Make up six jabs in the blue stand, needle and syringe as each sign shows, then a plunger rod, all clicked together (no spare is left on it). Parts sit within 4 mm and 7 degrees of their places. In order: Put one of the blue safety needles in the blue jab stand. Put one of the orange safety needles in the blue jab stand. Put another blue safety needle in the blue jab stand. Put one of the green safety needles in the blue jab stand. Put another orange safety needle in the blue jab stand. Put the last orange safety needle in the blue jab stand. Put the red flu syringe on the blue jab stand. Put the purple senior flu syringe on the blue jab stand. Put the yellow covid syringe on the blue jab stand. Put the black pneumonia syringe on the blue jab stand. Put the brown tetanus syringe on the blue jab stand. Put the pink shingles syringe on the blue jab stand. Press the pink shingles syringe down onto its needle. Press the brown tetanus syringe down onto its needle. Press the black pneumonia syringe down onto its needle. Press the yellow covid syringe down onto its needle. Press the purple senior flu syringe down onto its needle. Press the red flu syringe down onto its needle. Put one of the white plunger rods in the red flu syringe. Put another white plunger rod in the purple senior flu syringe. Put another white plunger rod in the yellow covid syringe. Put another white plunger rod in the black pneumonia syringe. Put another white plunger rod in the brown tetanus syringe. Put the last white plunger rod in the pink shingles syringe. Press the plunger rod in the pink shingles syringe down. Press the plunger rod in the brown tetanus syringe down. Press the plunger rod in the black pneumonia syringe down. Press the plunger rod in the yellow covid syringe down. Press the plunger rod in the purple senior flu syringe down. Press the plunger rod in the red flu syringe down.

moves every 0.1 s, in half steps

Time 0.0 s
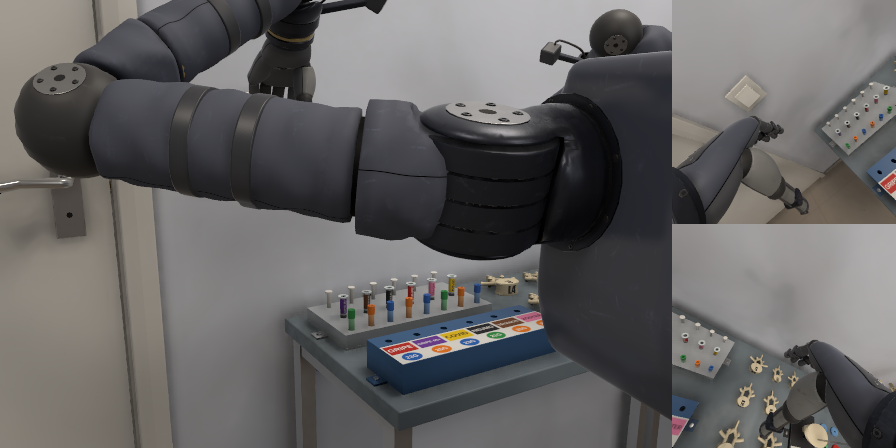C512 R594528504500600500469500595096t515488623i521606624m504606625r487607622l472604602e674513468 L485514451500600500530500405096t515512623i521394624m504394625r487393622l472396602e446505375

hold
Lm500502500
Li498500500m500519499r500511501l500502501
Li496500500m500544485r500542494l502524507
Li495500500m501556462r502564467l506554496
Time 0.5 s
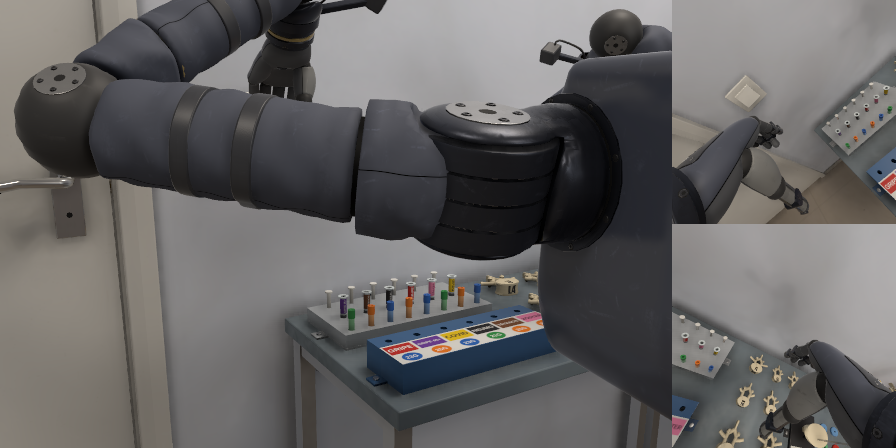C512 R594528504500600500470500595096t515488623i521606624m504606625r487607622l472604602e674513468 L485514451500600500530500405086t515512623i518395624m504426618r487421620l473410608e446505375

Lm502542456r503552448l507562468
Li498500500m502519468r502524453l504539454
hold
Lm501501493l500499483
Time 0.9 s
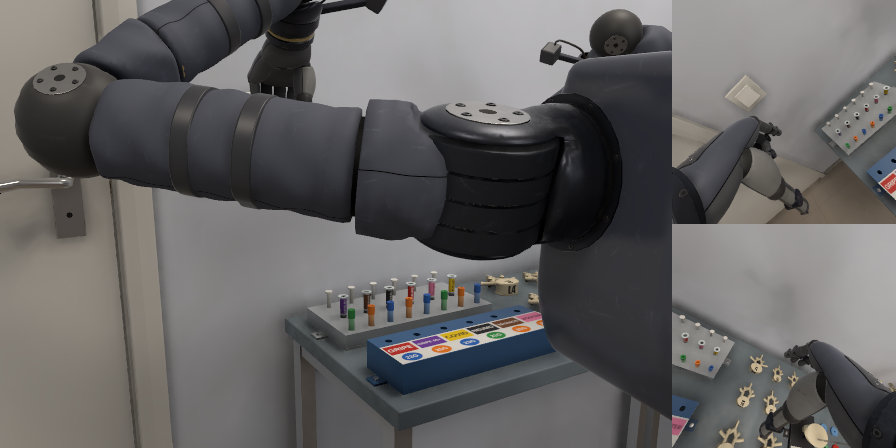C512 R594528504500600500470500595096t515488623i521606624m504606625r487607622l472604602e674513468 L485514451500600500531500405071t515512623i516395624m506456579r490460569l478461566e446505375

Lm500500495r500500498
R500498500 Lr500500498
R500494500 Ll501500499
R500490500e500490500 Ll501500499e499494497
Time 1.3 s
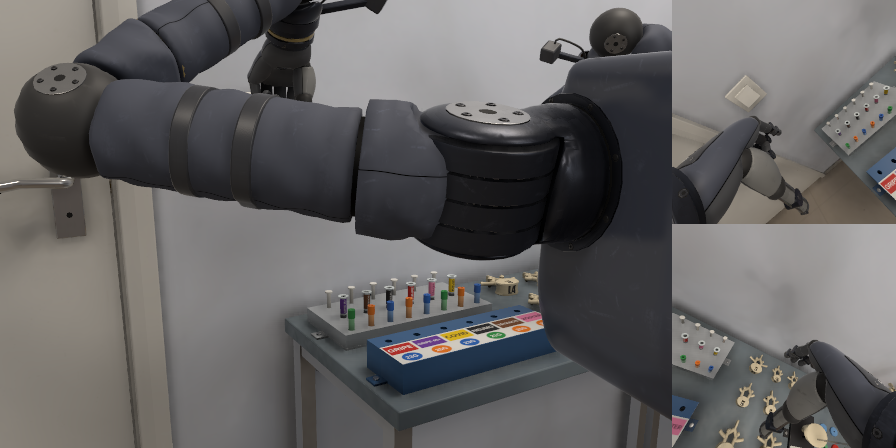C512 R594527505500600500469500595096t515488623i521606624m504606625r487607622l472604602e674513468 L485514451500600500530500405072t515512623i516395624m506456574r490460566l479461560e446505375

R500486500e501484498 Le497490493
R500482500e501480498 Le496488491
R501478498e500478500 L501502498e497486489
R501472498e500474500 Le497484489
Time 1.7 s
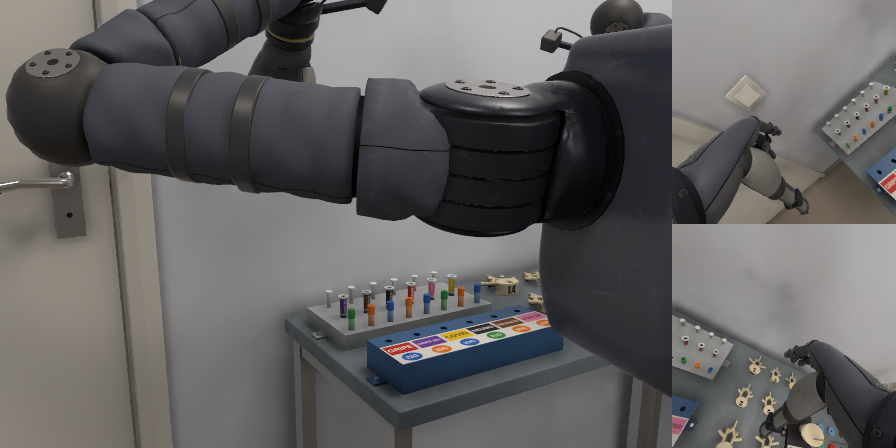C512 R594523504500600500470500595096t515488623i521606624m504606625r487607622l472604602e674509468 L485514451500600500531500405072t515512623i516395624m506456574r490460566l479461560e445502373

R500468500e500468500 L500502500e497480489
R500466500e500464500 Le497478486
R500464500e500462500 Le497476486
R500462500e500462500 Le497474486
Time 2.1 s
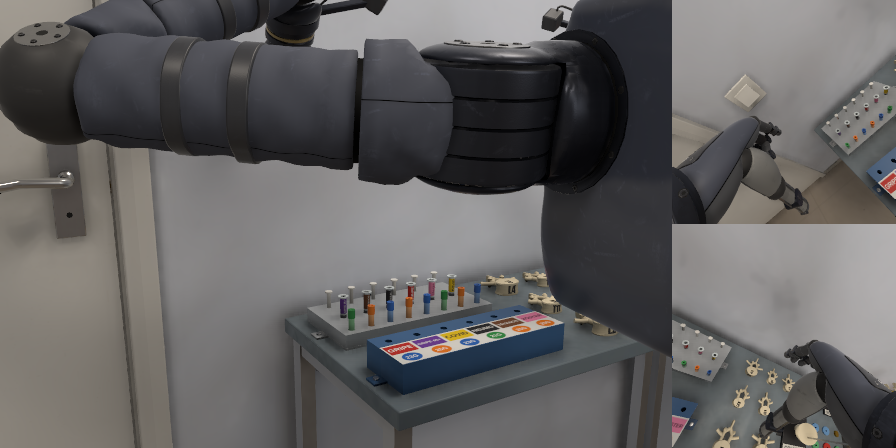C512 R594516504500600500470500595096t515488623i521606624m504606625r487607622l472604602e674501468 L485514451500600500530500405072t515512623i516394624m506456574r490460566l479461560e444498370

R500458500e500458500 Le497472486
R500458500e500458500 Le498470485
R500456500e500456500 Le498470487
R501456498e500456500 Le498470487
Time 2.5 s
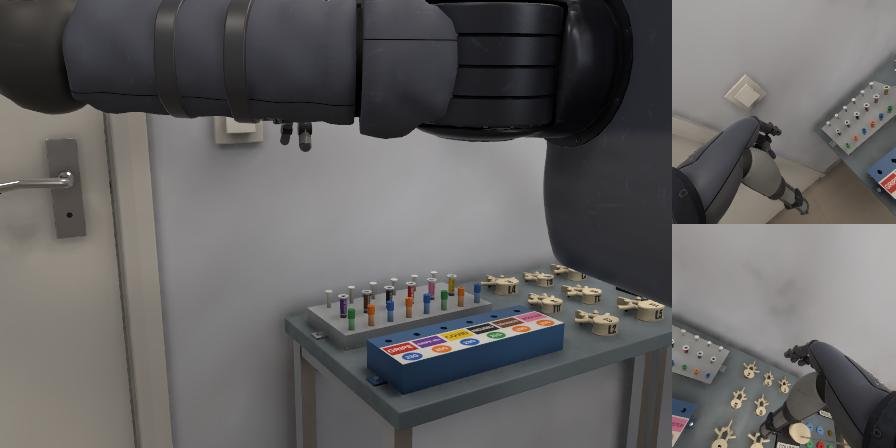C512 R594506505500600500470500595096t515488623i521606624m504606625r487607622l472604602e674492468 L485514451500600500530500405072t515512623i516394624m506456574r490460566l479461560e444491367

R501456498e500454500 Le498468487
R500456500e500456500 L500500500e498468487
R500456500e500458500 Le499468490
R500458500e500458500 Le499470490
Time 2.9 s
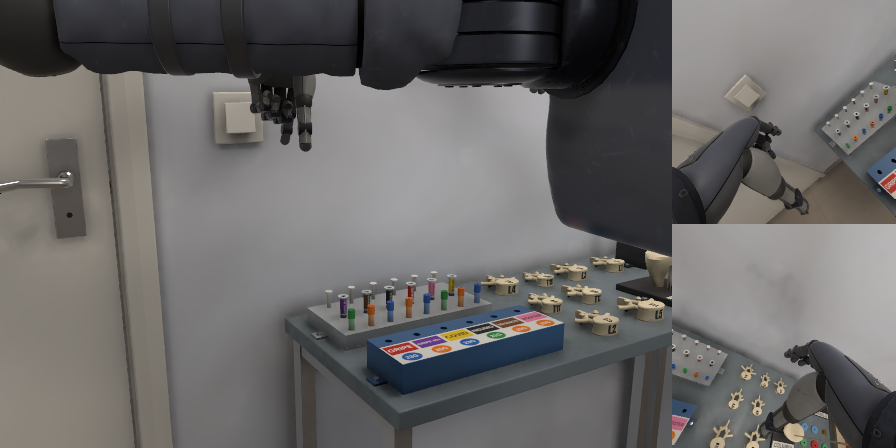C512 R594497504500600500470500595096t515488623i521606624m504606625r487607622l472604602e674482468 L485514451500600500530500405072t515512623i516394624m506456574r490460566l479461560e444484365

R500460500e500460500 Le501470491
R500464500e500464500 Le500472493
R500468500e500468500 L500498500e499476494
R500470500e500470500 Le500478496
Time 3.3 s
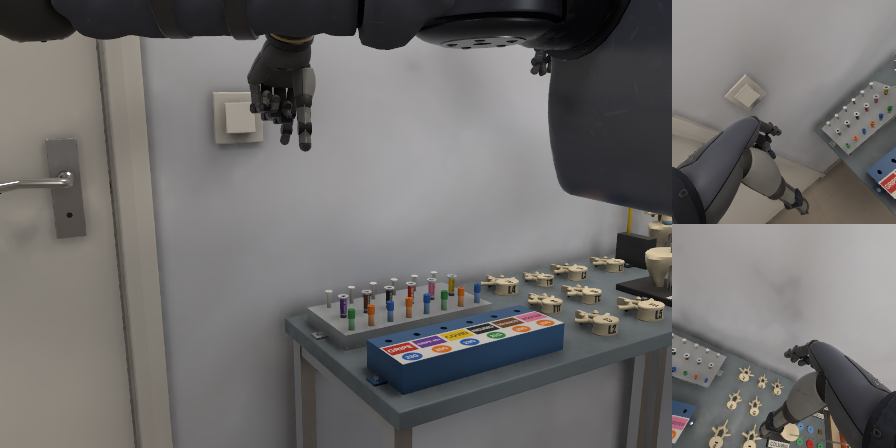C512 R594488504500600500469500595096t515488623i521606624m504606625r487607622l472604602e674474468 L485514451500600500530500405072t515512623i516394624m506456574r490460566l479461560e444478364

R500472500e500472500 L500498500e500478496
R500478500e500476500 Le502482497
R500482500e500480500
R500486500
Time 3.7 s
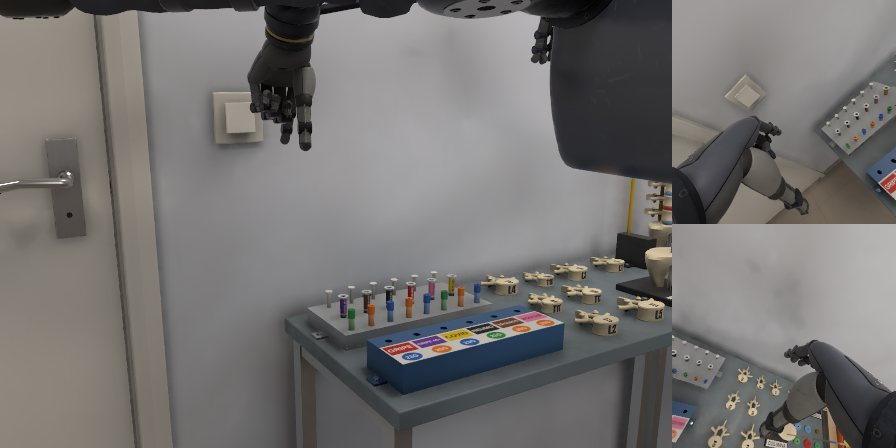C512 R594484505500600500469500595096t515488623i521606624m504606625r487607622l472604602e674469468 L485514451500600500530500405072t515512623i516394624m506456574r490460566l479461560e444474363

R500490500e500492500 L500498500e500492500
hold
hold
hold
hold
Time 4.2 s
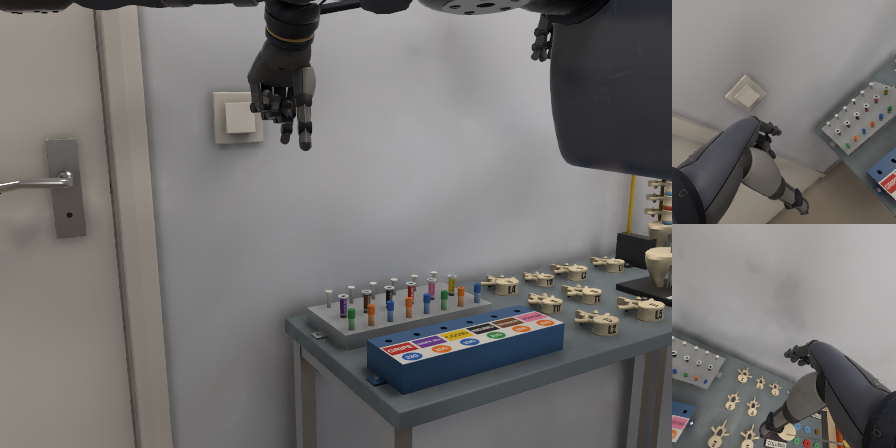C512 R594483505500600500469500595096t515488623i521606624m504606625r487607622l472604602e674468468 L485514451500600500531500405072t515512623i516394624m506456574r490460566l479461560e444473363

L507512507t500493502i500507502
L518526516t500488501i500511501
L534548528t500489501i500512501
L547564539t500489500i500512500
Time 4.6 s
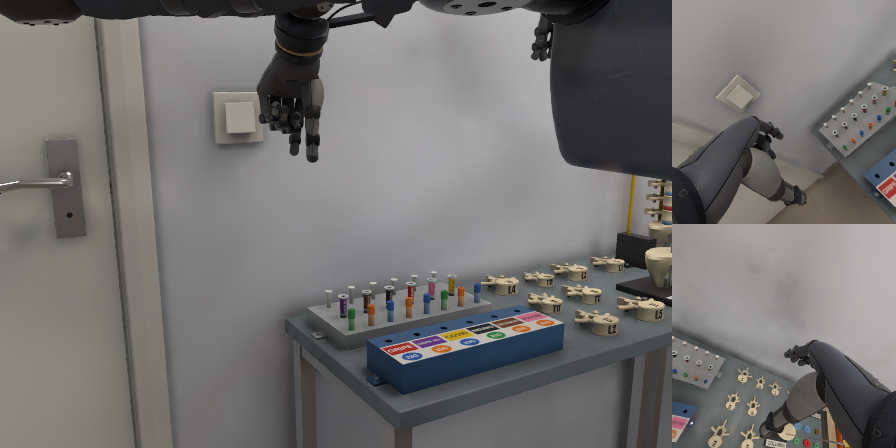C512 R594483504500600500470500595096t515488623i521606624m504606625r487607622l472604602e674468468 L489520454500600500531500405056t515502625i516406625m506456574r490460566l479461560e444476369

L552574544502498501500t500490500i500512500
L554576546502494501500t500488500i500512500
R501500498 L554576546503490502500t500489500i500512500
L554576545506488501500t500490500i500512500
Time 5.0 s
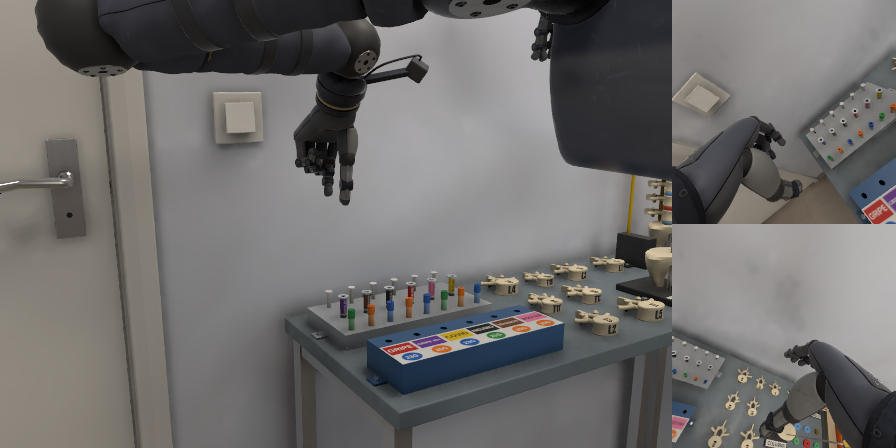C512 R594483505500600500469500595096t515488623i521606624m504606625r487607622l472604602e674468468 L501536464499600501534501406036t515489625i516420625m506456574r490460566l479461560e448485386

L554578545506488501500t500490500i500512500e541550575
L553578543503488502500t500491500i500511500e547550572
L553578543503488502500t500491500i500505500e550552567
L552580542503490502500i499502500e553552559
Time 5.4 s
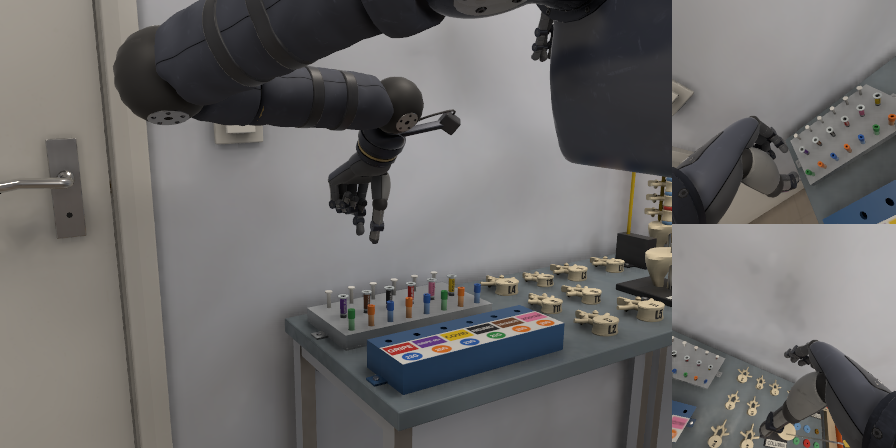C512 R594483504500600500470500595096t515488623i521606624m504606625r487607622l472604602e674468468 L512554474498600503543504410018t515478625i516433626m506456574r490460566l479461560e458496402

L547582539504494500500t501490498i501512497m500500499r500500499l500500499
L537586532503496499500t500498500i500502500m500500501r501500500l500500499
L525580520t500492498i501508498m500500499
L513568510t501481494i502516494m500500497r500500498l500500498
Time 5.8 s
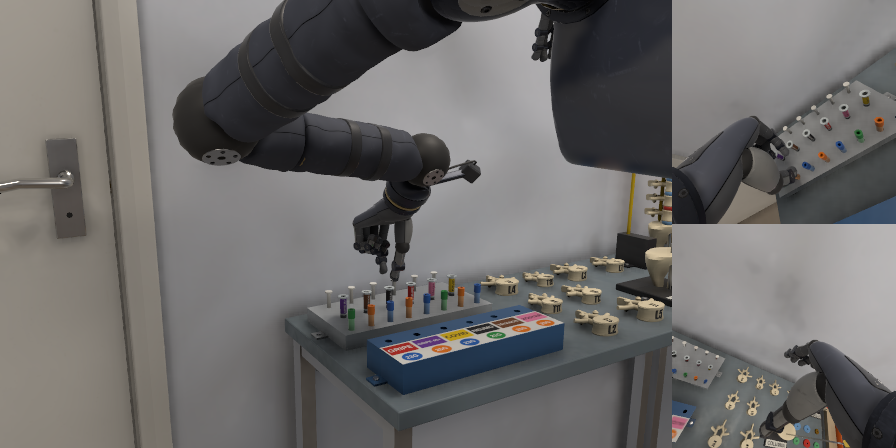C512 R594483505500600500470500595096t515488623i521606624m504606625r487607622l472604602e674468468 L520570481498600505546505411009t516472624i516438625m506457574r490460566l479461559e469507409

L505546503502500501500t500498500i500501500m500500499r499500500l500500501e514518504
L502526501t499505502i498492503m500500501
Li498487504
L500502500r500500501
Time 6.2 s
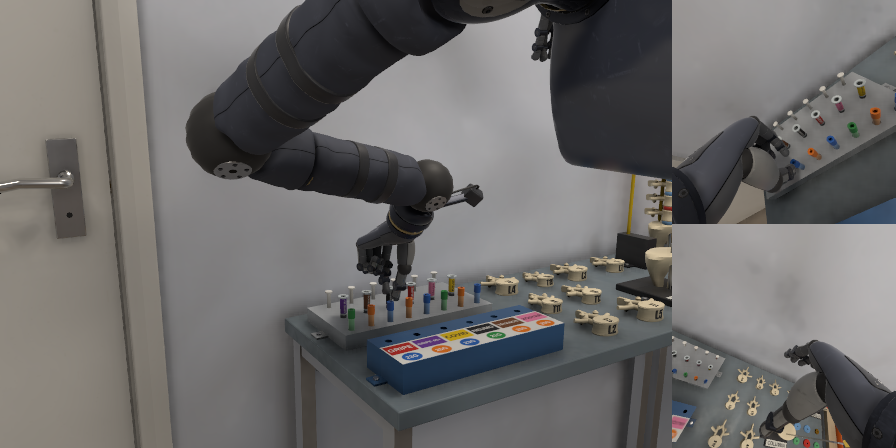C512 R594483504500600500469500595096t515488623i521606624m504606625r487607622l472604602e674468468 L521579482497600505546506411007t515469624i515438625m506456574r490460566l478461560e471510410

hold
Lt500501500
hold
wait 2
L498510499
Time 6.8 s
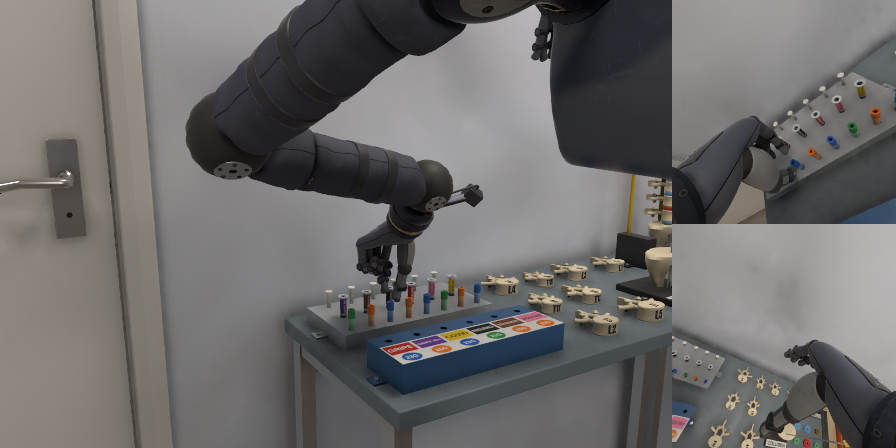C512 R594483504500600500469500595096t515488623i521606624m504606625r487607622l472604602e674468468 L521579482497600505546506411010t515471624i515435626m506456574r490460566l478461560e471510410

L498522499
L500528500
L501526498t500496500i500505500
L500516500t500495500i500506500
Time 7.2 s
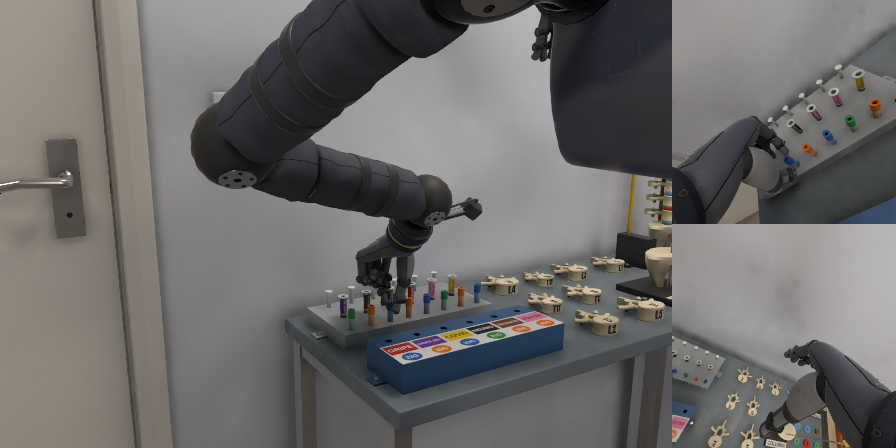C512 R594483504500600500469500595096t515488623i521606624m504606625r487607622l472604602e674468468 L521584482497600505546506411009t515471624i515436626m506456574r490460566l478461560e472513409

L500506500t500495500
Lt500495500i501506500
Lt500496500i501506500
Lt500499499i500503499
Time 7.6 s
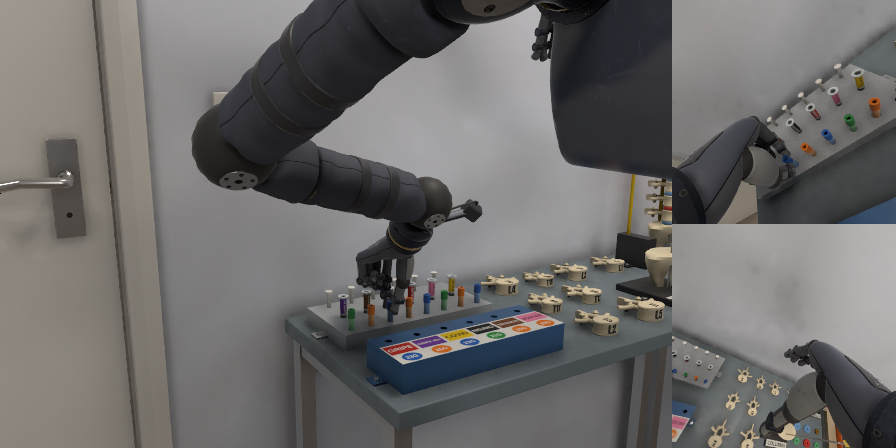C512 R594483504500600500469500595096t515488623i521606624m504606625r487607622l472604602e674468468 L521585482497600505546506411002t515466625i516442626m506456574r490460566l478461560e473513409

Lt501495498i501506497m500500499r500500498l501500498
Lt501494498m500500497r500500497
Lt501492498i501506498l501500497
Lm500500497r500500497
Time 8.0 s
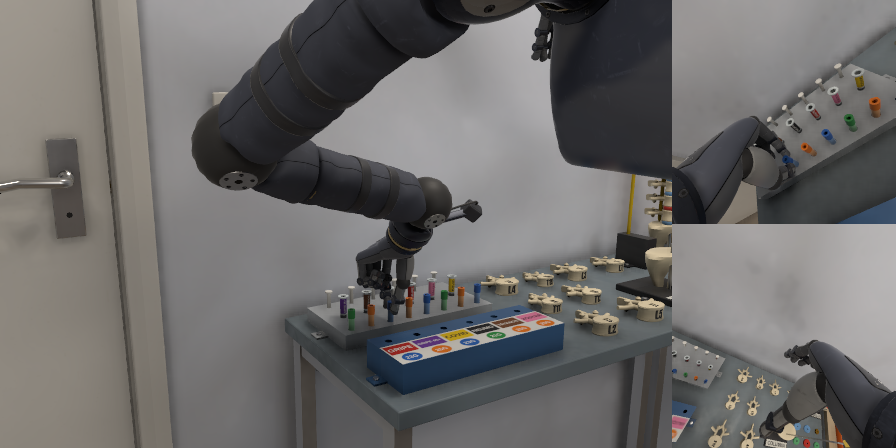C512 R594483504500600500469500595096t515488623i521606624m504606625r487607622l472604602e674468468 L521585482497600505546506411001t515466624i516443625m506456572r490460564l479461558e473513409

Lm500500497r500500497l500500498
L500498500m500500497l500500498
L500484500
L498464499t500494498m500500497r500499498l500499498
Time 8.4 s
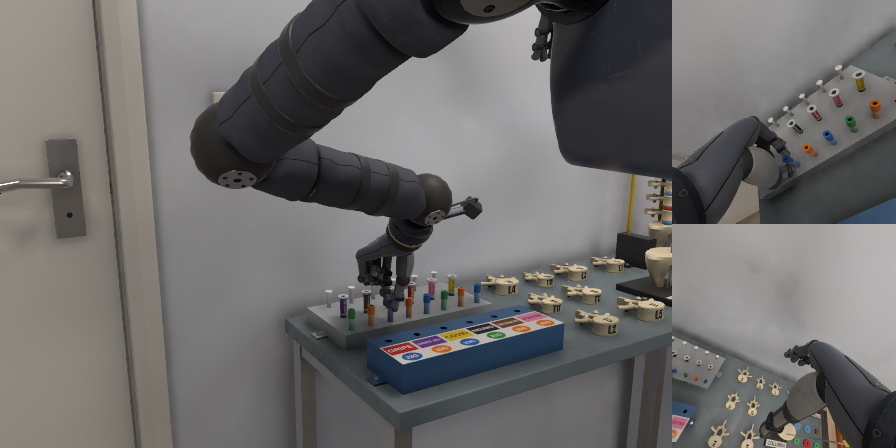C512 R594483504500600500469500595096t515488623i521606624m504606625r487607622l472604602e674468468 L521582482497600505546506411001t515465624i516443625m506456568r490460561l479461555e472513409

L499440494e480470502
L497424482e473462497
L492434453e464468478
L485458425e458482457
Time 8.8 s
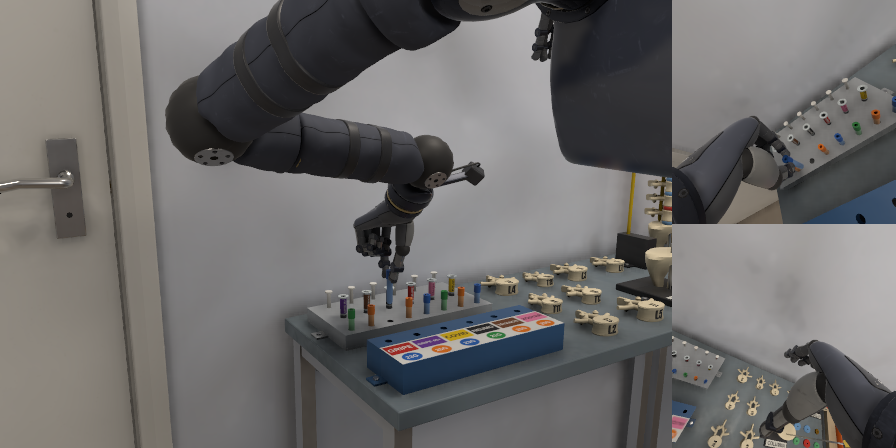C512 R594483505500600500469500595096t515488623i521606624m504606625r487607622l472604602e674468468 L520569475497600506546506411001t515465624i516443625m506456566r490459560l478460554e467506407

L484486405e461496445
L488508398e466504441
L494518411e477508450
L502520433e487510464
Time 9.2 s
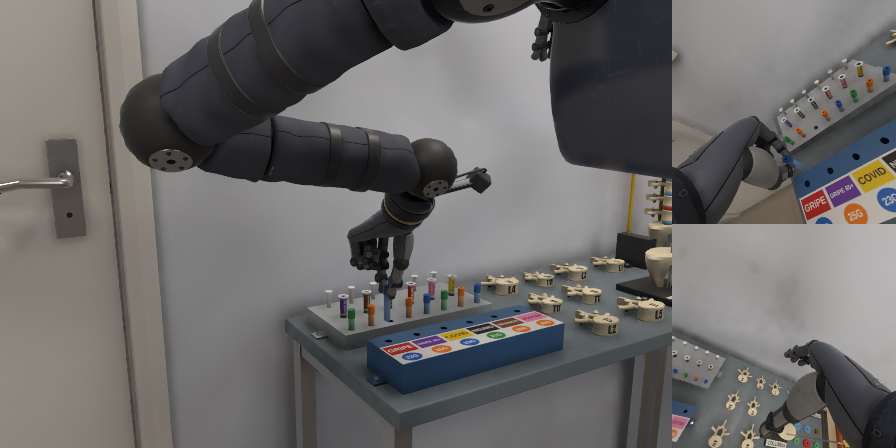C512 R594483504500600500469500595096t515488623i521606624m504606625r487607622l472604602e674468468 L517570455497600506546506411001t515465624i516443625m506456566r490459560l478460554e459506395

L505516458e496508481
L502512478
L501506491
hold
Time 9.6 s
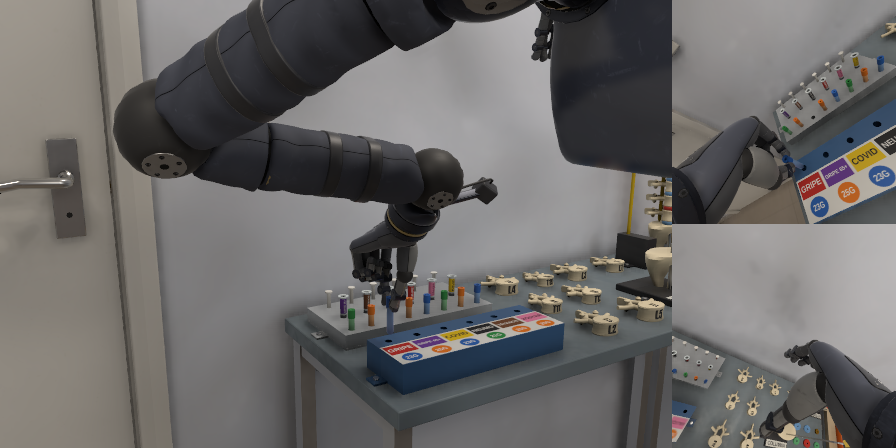C512 R594483504500600500469500595096t515488623i521606624m504606625r487607622l472604602e674468468 L518572450497600505546506411001t515465624i516443625m506456566r490459560l478460554e459508392

hold
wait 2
L497510501498500499500
L494520501498500496500
L496522500
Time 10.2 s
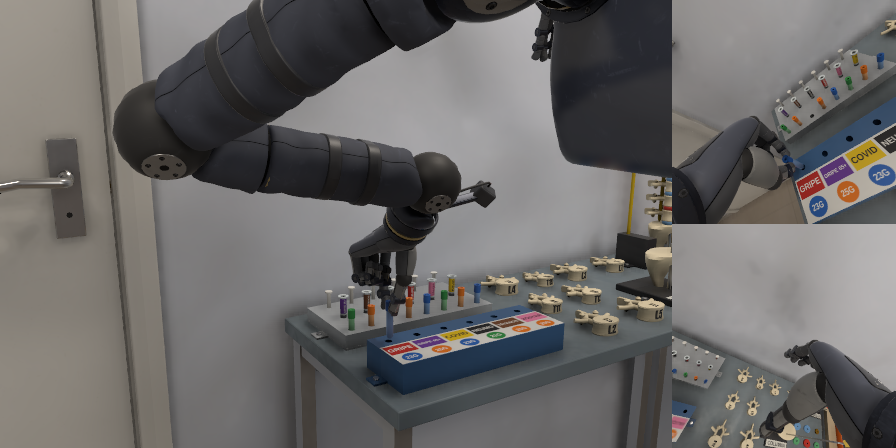C512 R594483504500600500470500595096t515488623i521606624m504606625r487607622l472604602e674468468 L518574451499600504546505411001t515465624i516443625m506456566r490459560l478460554e459508392

L497518501
L500510500
hold
L500500500
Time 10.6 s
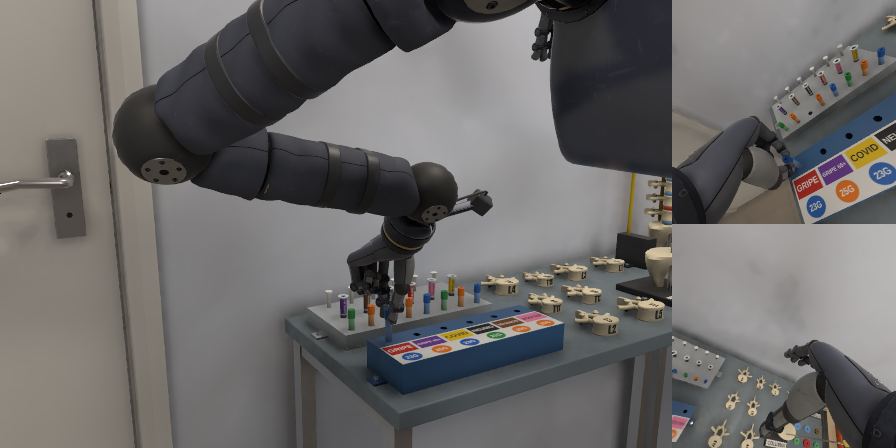C512 R594483504500600500470500595096t515488623i521606624m504606625r487607622l472604602e674468468 L517577451499600504546504411001t515465624i516443625m506456566r490459560l478460554e459509391

hold
L498502499
L500512500
L500524500t501496499i501505499r500499499
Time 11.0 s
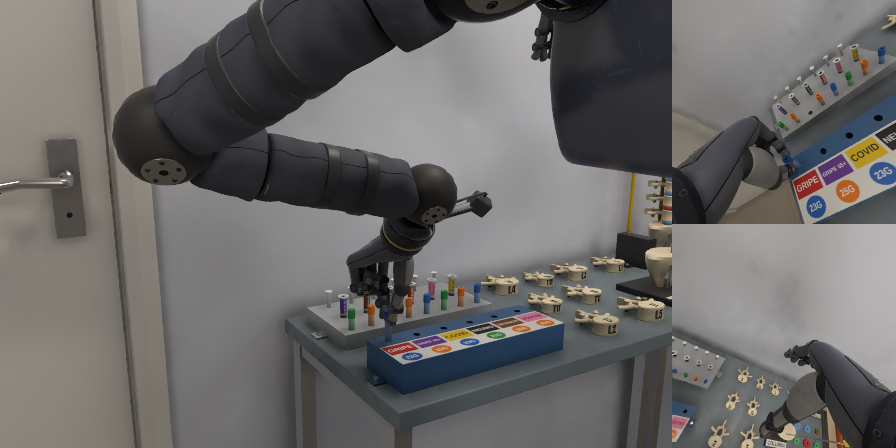C512 R594483504500600500469500595096t515488623i521606624m504606625r487607622l472604602e674468468 L517578451499600504546504411001t515465624i516443625m506456566r490459560l478460554e459509391

L500530500t500499500i500502500r500499500
L500528500t500501500i500499500r500501500
L501516498t500502500i500498500r500501500
Lt500503500i500497500
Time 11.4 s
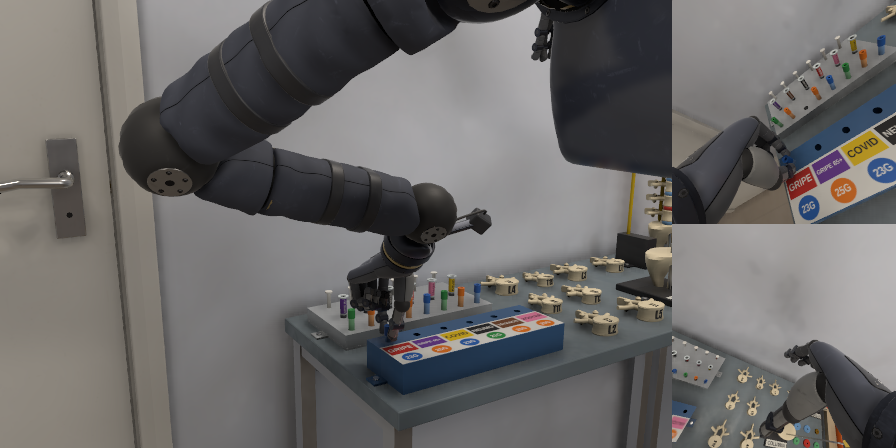C512 R594483504500600500469500595096t515488623i521606624m504606625r487607622l472604602e674468468 L517583451499600504546504411003t515467624i516441626m506456566r490460560l478460554e460512391

Lt500504500i499495500
Li499494500m500501503r500500502l500500502
Lm500500505
Lt500501500m500500505
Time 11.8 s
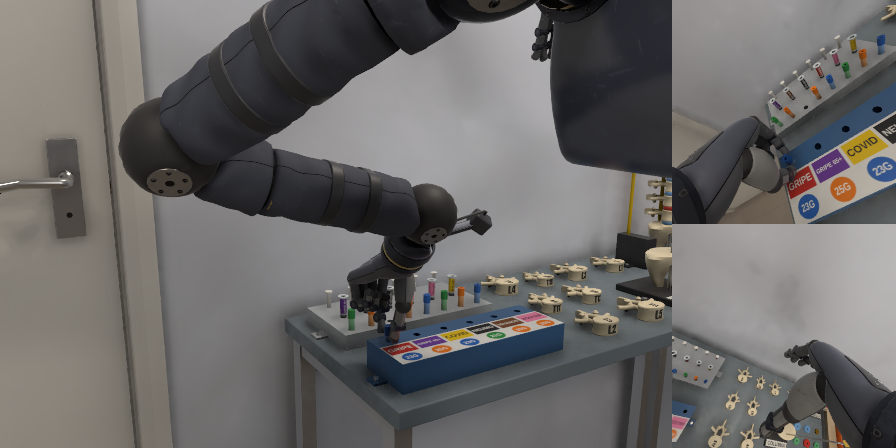C512 R594483504500600500469500595096t515488623i521606624m504606625r487607622l472604602e674468468 L517583450499600504546504411009t515471624i515436626m507457569r490460561l478460555e460512391

Lm500500505r500500502l500500502
Lm500500502r500500502
Lm500500502r500500502
Lr500500502l500500502
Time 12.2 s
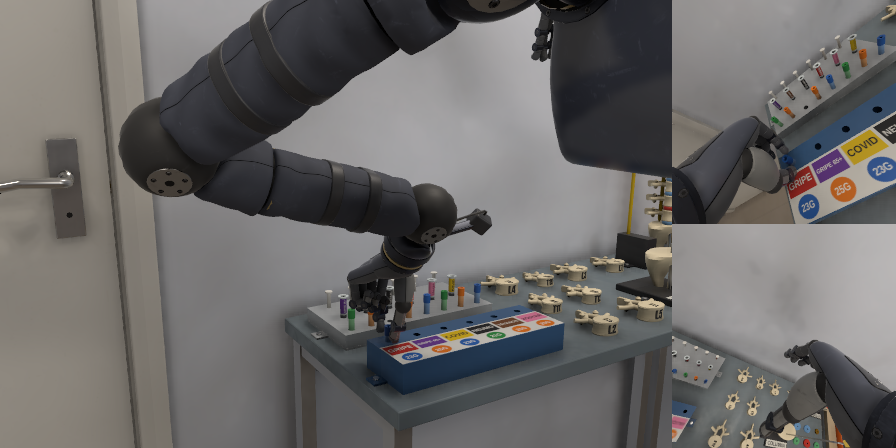C512 R594483504500600500469500595096t515488623i521606624m504606625r487607622l472604602e674468468 L517583450499600504546504411010t515471624i515435626m507457573r490460563l478460557e460512391

Lr500500502
L500488500r500500502
L499474502r500500502l501501501e495484508
L498464511l501501501
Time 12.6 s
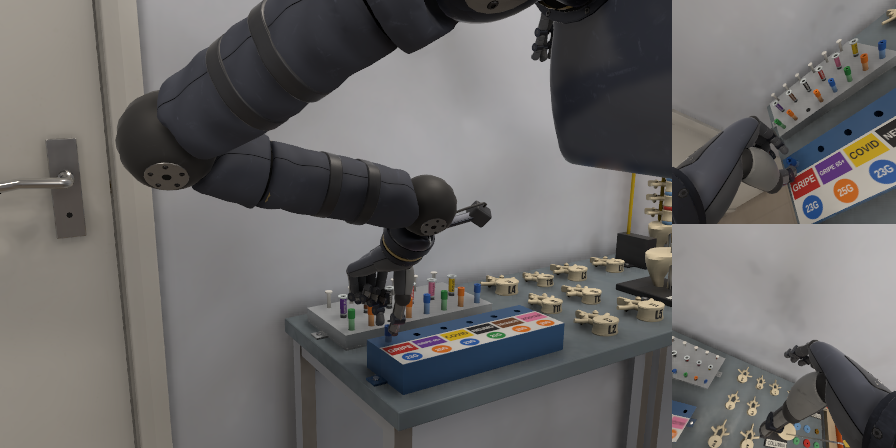C512 R594483504500600500470500595096t515488623i521606624m504606625r487607622l472604602e674468468 L517579451499600504546504411010t515471624i515435626m507457574r490460566l478460559e459510391

L498460522
L494472548
L490488574501500503500
L485498588e519492542
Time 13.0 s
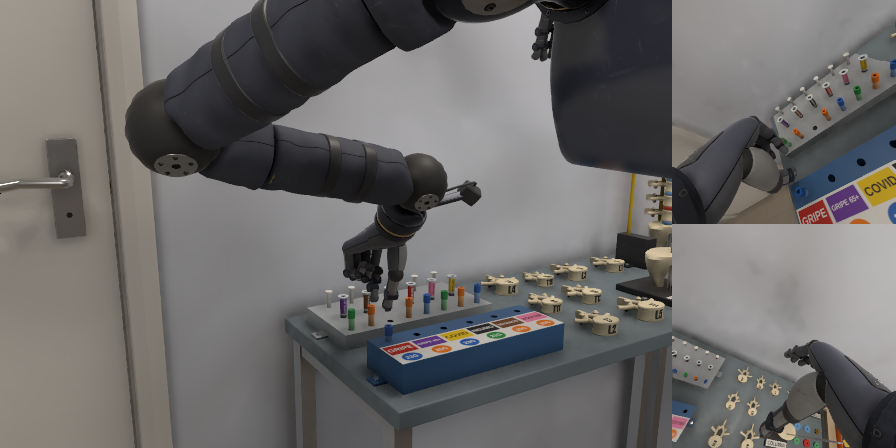C512 R594483504500600500470500595096t515488623i521606624m504606625r487607622l472604602e674468468 L515575463498600505546505411010t515471624i515435626m507457574r490460566l479461560e460508396

L484504589e520492543
L488510573e518498532
L491516549e515504521
L496516526
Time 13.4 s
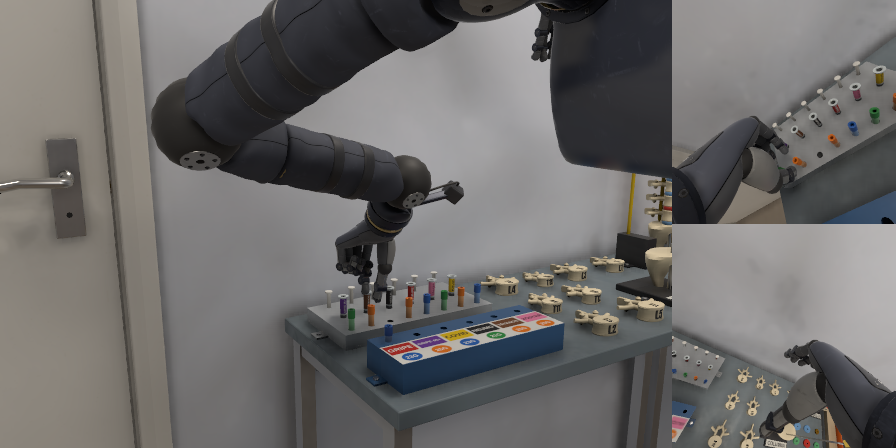C512 R594483505500600500470500595096t515488623i521606624m504606625r487607622l472604602e674468468 L513577477498600504546505411010t515471624i515435626m507457574r490460566l479461560e464507403

L499514509
L500508500502500501500
hold
hold
